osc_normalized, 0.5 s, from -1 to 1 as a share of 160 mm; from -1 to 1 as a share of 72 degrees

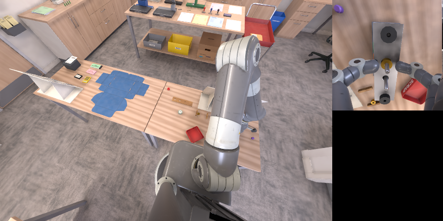R 398 -186 915, -7 -3 -100, -93 35 5, 29, tips 0 -28 158, 30 111 168, 0 24 160, -30 112 167. Base. Camera 2 177 1722, 45 15 -88, 31 -95 0

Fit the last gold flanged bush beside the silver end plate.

[0.124, 0.214, 0.311, 0.000, -0.003, 0.040, 0.58, 0.000, -0.009, -0.001, 0.000, 0.053, -0.044, 0.000, 0.010, -0.001, 0.000, 0.032, -0.029, 0.000, 0.000, 0.000]
